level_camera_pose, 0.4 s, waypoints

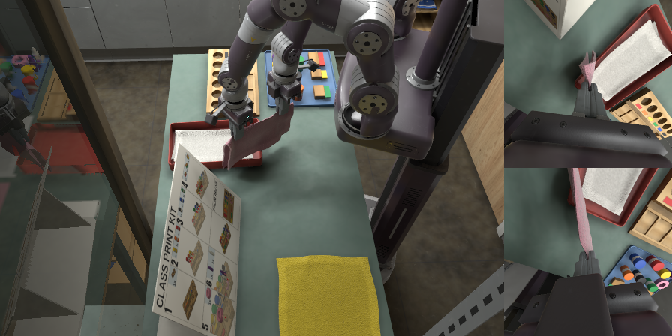R 88 953 901, 0 100 -1, -60 1 80, 4. L -43 953 807, 1 100 0, -60 1 80, 4. Base. Camera 1120, 0 81 58, 100 0 0
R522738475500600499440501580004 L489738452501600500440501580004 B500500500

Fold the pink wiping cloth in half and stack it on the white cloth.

R522738475500600499441501581000 L489738452502600500440501580000
